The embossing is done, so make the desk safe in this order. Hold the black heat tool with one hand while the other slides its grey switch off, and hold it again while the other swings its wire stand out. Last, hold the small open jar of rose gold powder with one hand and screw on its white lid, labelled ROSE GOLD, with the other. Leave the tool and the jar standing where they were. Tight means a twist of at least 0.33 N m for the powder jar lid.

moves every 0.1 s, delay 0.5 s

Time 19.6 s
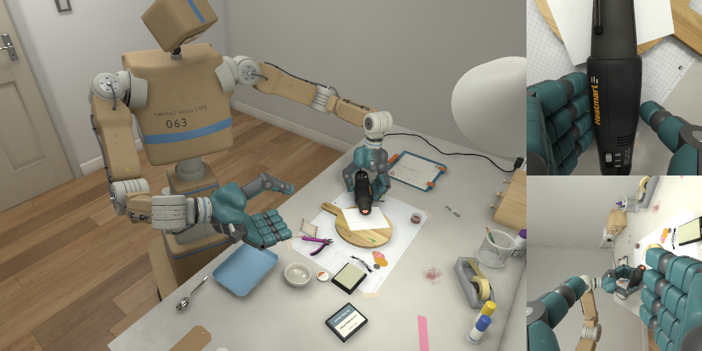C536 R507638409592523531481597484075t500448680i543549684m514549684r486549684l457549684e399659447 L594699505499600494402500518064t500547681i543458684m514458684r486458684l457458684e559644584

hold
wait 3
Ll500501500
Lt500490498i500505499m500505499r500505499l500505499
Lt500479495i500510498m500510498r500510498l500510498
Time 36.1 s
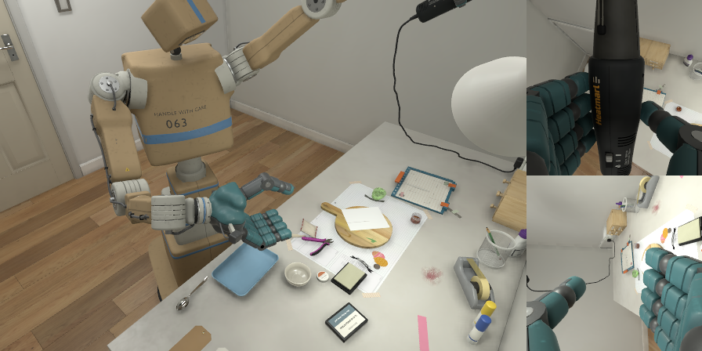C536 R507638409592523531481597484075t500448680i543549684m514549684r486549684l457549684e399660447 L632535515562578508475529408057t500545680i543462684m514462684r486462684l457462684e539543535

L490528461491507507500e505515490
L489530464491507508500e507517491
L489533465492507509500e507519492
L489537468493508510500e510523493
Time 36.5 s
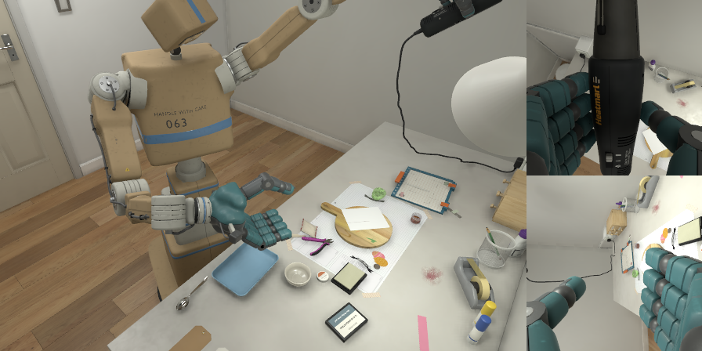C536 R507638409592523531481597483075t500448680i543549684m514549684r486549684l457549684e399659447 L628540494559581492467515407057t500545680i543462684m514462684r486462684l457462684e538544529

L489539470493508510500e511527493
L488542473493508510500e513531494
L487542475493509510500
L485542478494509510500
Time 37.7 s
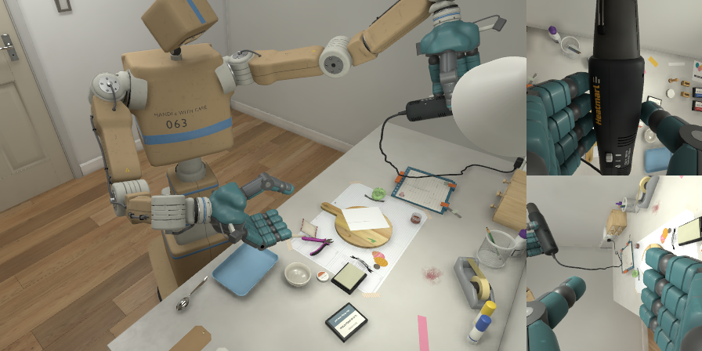C536 R507638409592523531481597483075t500448680i543549684m514549684r486549684l457549684e399660447 L615588449515587453442469425057t500545680i543462684m514462684r486462684l457462684e555583522

L462529495499510508500
L466524496499508507500
L472518498499507505500
L479511500499505504500
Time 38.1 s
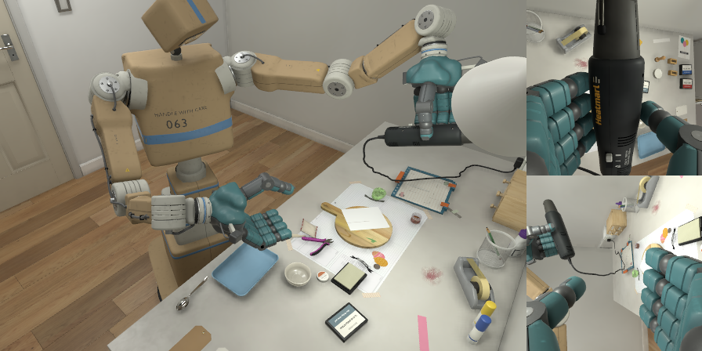C536 R507638409592523531481597483075t500448680i543549684m514549684r486549684l457549684e399660447 L603606442498585447436459435057t500545680i543462684m514462684r486462684l457462684e560602525

L486505501500503503500
L493500502
hold
hold
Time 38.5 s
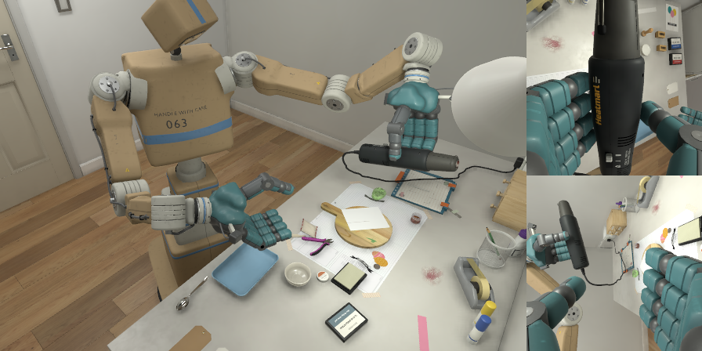C536 R507638409592523531481597483075t500448680i543549684m514549684r486549684l457549684e399660447 L587620439483583448432451445057t500545680i543462684m514462684r486462684l457462684e561615529

hold
hold
hold
R503498502 L498500497
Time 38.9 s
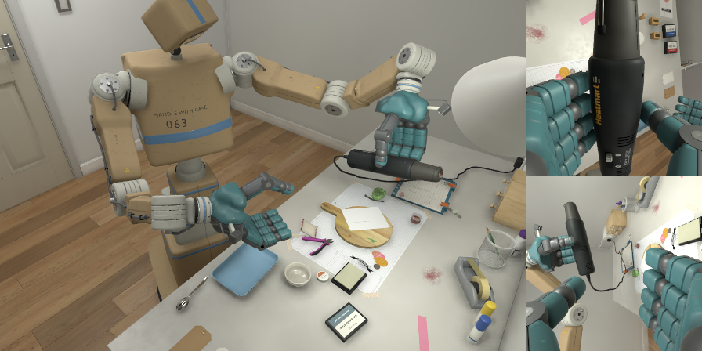C536 R507638409592523531481597483075t500448680i543549684m514549684r486549684l457549684e399660447 L581624439477582448431448449057t500545680i543462684m514462684r486462684l457462684e561619530

R508498503 L499504491501499498500
R516498505 L499510483503498496500
R524499507 L498515475506498494500
R532498510499500500500 L496518468508497493500
R537498512 L494519465510497491500
R539498513499501501500 L491517468512497490500
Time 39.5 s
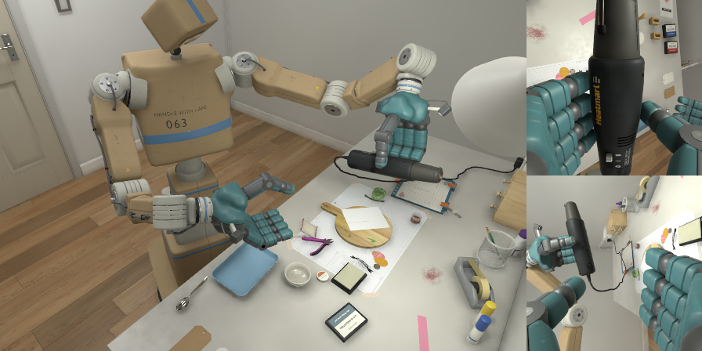C536 R508638409592523531481597484075t500448680i543549684m514549684r486549684l457549684e400660447 L581625438477583448431449449057t500545680i543462684m514462684r486462684l457462684e560619529

R538498513 L488513473513497490500
R536497513499501500500 L485508481514497491500
R533497513499502500500 L484504489514497492500
R529498512 L486500497513498493500
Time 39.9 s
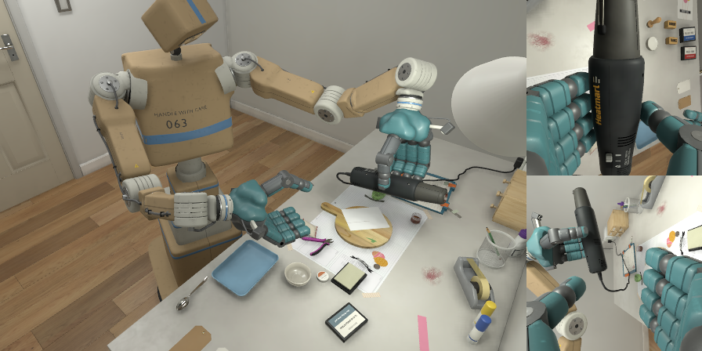C536 R521638412592523531481597483075t500448680i543549684m514549684r486549684l457549684e408657449 L581633426486589457429461442057t500545680i543462684m514462684r486462684l457462684e554619517

R524498510 L488497502512499495500
R516498507499501500500 L490496505509499497500
R509497505 L491487503504500497500e470436491
L492497511503499499500e480455497
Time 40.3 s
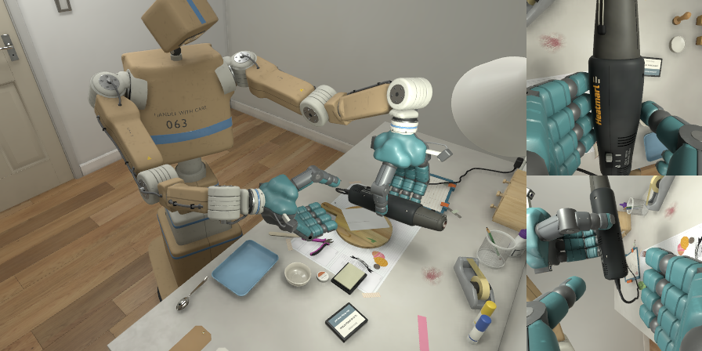C536 R538638417592524531481596482075t500448680i543549684m514549684r486549684l457549684e420651452 L577640415499597476427483434057t500545680i543462684m514462684r486462684l457462684e540611499

R498497502
hold
hold
hold
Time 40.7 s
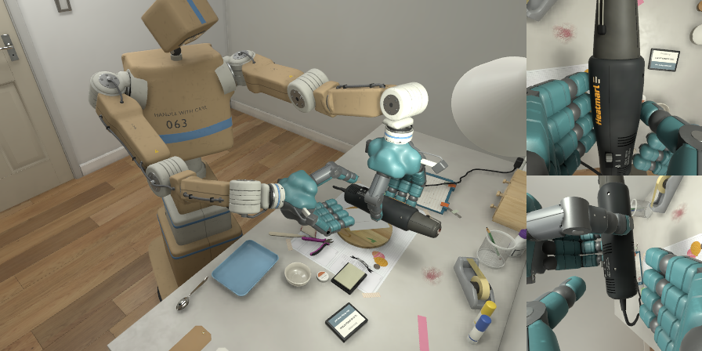C536 R548638420592525529480596481075t500448680i543549684m514549684r486549684l457549684e427646455 L575640414506600492427499432057t500545680i543462684m514462684r486462684l457462684e529595490

L492497508
L492497508
hold
hold
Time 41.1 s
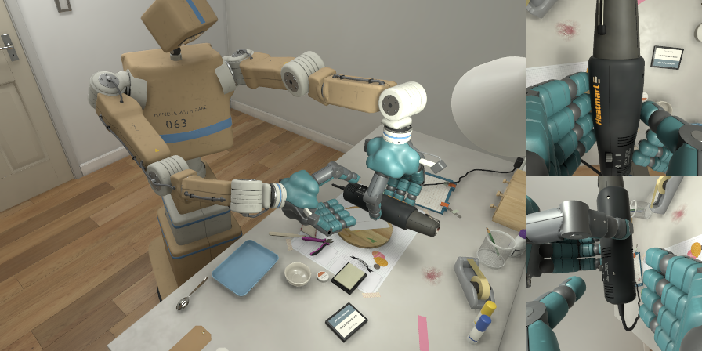C536 R549638420592525529480596481075t500448680i543549684m514549684r486549684l457549684e427645455 L574640415506600494427500432057t500545680i543462684m514462684r486462684l457462684e524582490

hold
Lt500472494l500515496
hold
hold
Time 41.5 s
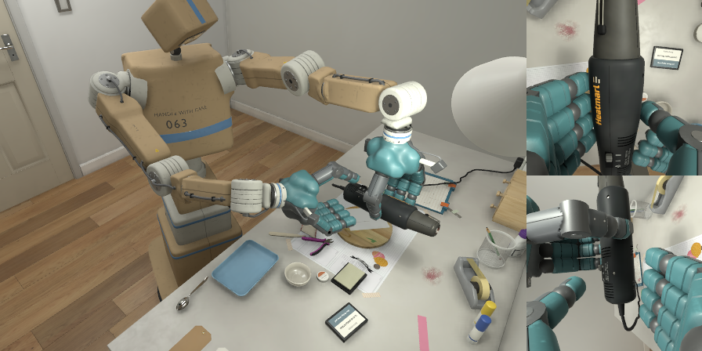C536 R549638420592525529480596481075t500448680i543549684m514549684r486549684l457549684e427645455 L574639415506600494427500432057t500545680i543462684m514462684r486462684l457462684e524582490

R497499502500500501500 L493499508
R497500502499500501500 L493500507499499501500
R497501501498500501500 L490523518503497506500e518547501
R496503500497500502500 L491504505497499503500
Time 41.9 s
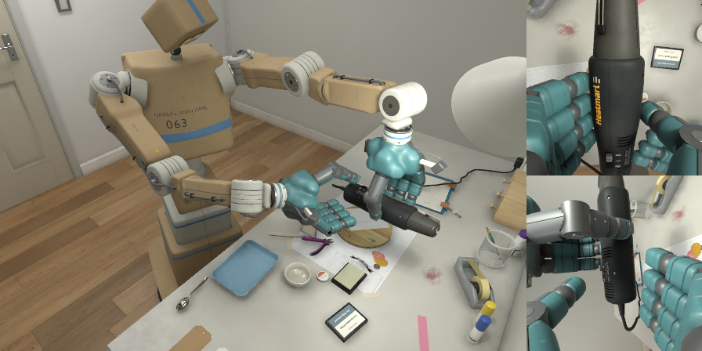C536 R549638420592525529480596481075t500448680i543549684m514549684r486549684l457549684e427645455 L574640415506600494427500432057t500545680i543462684m514462684r486462684l457462684e524582490

R496506500496501503500 L492498499493500501500
R494503500496501503500 L488492499493500502500
R494504501496501503500 L488509506497499504500
R496504500496500503500 L492504503497499504500
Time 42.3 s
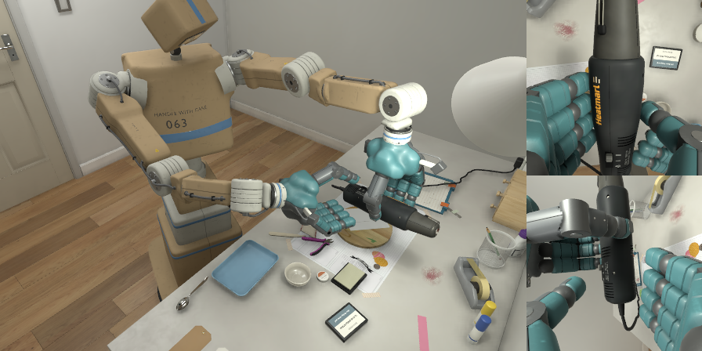C536 R549639420592526529479596480075t500448680i543549684m514549684r486549684l457549684e427645455 L574640415505600493427499431057t500545680i543462684m514462684r486462684l457462684e524583490

R497504500 L494503503498499503500
R497501500499500501500 L495500503498499502500
hold
L496497504
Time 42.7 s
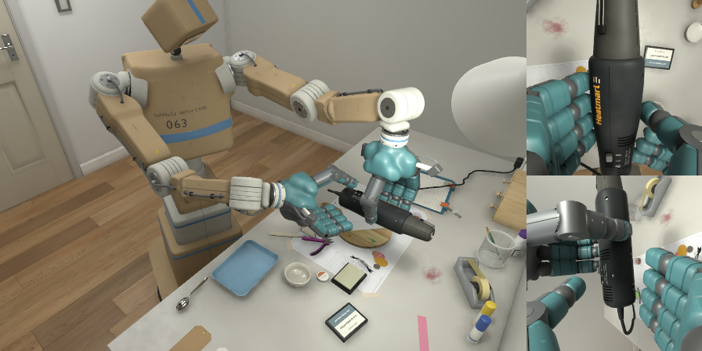C536 R547642419591532526475594476075t500448680i543549684m514549684r486549684l457549684e427646455 L571643414501599487428492431057t500545680i543462684m514462684r486462684l457462684e532603492

hold
hold
hold
hold
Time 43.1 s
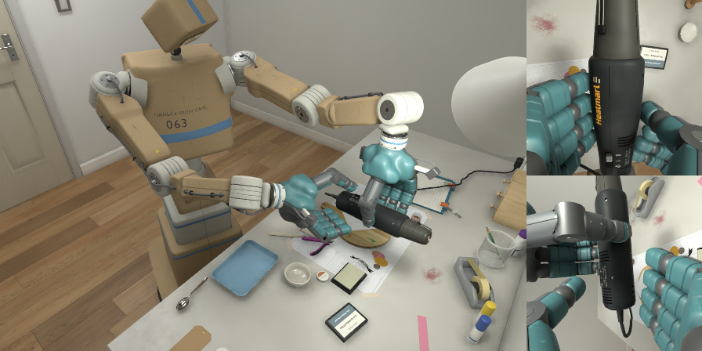C536 R547644418590535525472592473075t500448680i543549684m514549684r486549684l457549684e427646455 L570645413497599484429487431057t500545680i543462684m514462684r486462684l457462684e533608493

R498497503
R498497504
hold
hold
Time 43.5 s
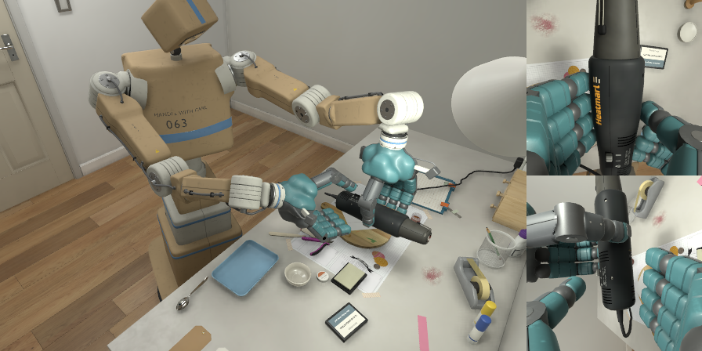C536 R547644418590535525472592473075t500448680i543549684m514549684r486549684l457549684e427646455 L570645413497599484429487431057t500545680i543462684m514462684r486462684l457462684e534608493

hold
hold
R500499502
R503500502
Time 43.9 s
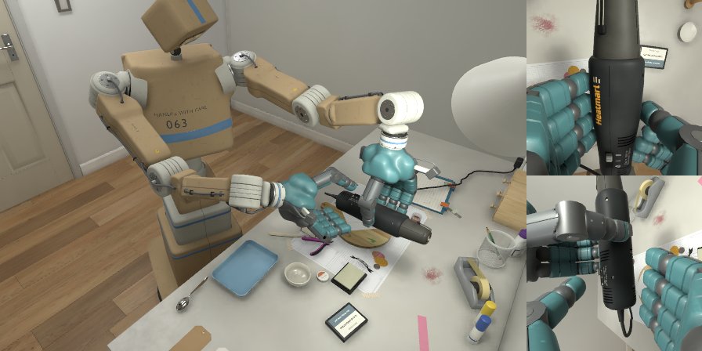C536 R547643419590535525472592473075t500448680i543549684m514549684r486549684l457549684e427647456 L570645413497599484429487431057t500545680i543462684m514462684r486462684l457462684e534608493

R507502503
R511503503
R515504503
R517505504
R515505504
R512504504
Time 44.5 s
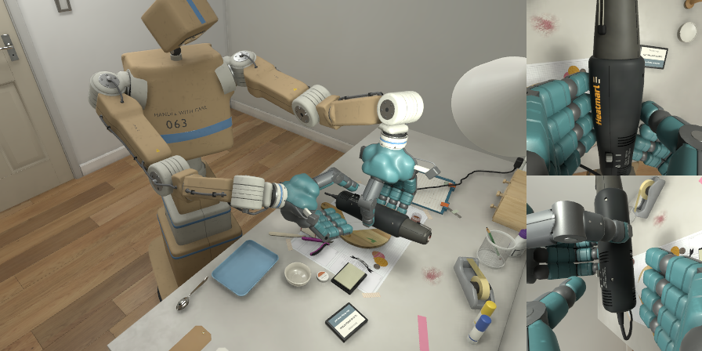C536 R549644419590535525472592473075t500448680i543549684m514549684r486549684l457549684e428646456 L570645413497599484429487431057t500545680i543462684m514462684r486462684l457462684e534608493

R507502503500501501500
R502500503
R498498503
hold
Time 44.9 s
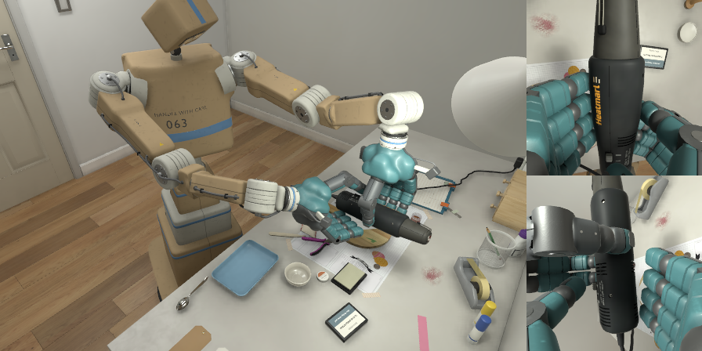C536 R557647419590535525472592473075t500448680i543549684m514549684r486549684l457549684e432640456 L570645413497599484429487431057t500545680i543462684m514462684r486462684l457462684e534608493

R496497504
hold
L496497504
Rt500503500i500497500m500497500r500497500l500497500
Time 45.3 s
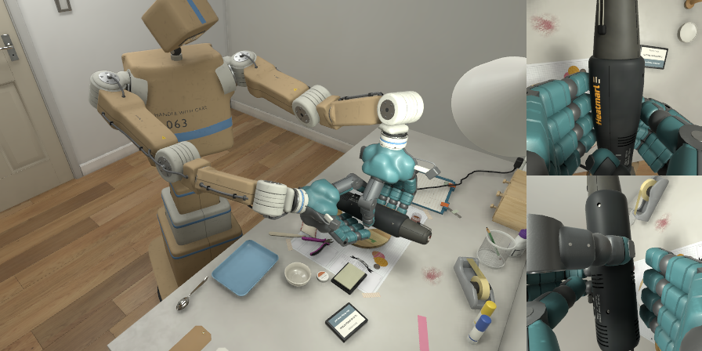C536 R561649419590535525471592473075t500448680i543549684m514549684r486549684l457549684e435634456 L570645413497599484429487431057t500545680i543462684m514462684r486462684l457462684e534608493

Rt500509500i500491500m500491500r500491500l500491500
Rt500501500i500499500m500499500r500499500l500499500
Rt500509499i500497499m500497499r500497499l500497499
Rt500503500i500497500m500497500r500497500l500497500
Rt500505500i500495500m500495500r500495500l500495500
Rt500505500i500495500m500495500r500495500l500495500
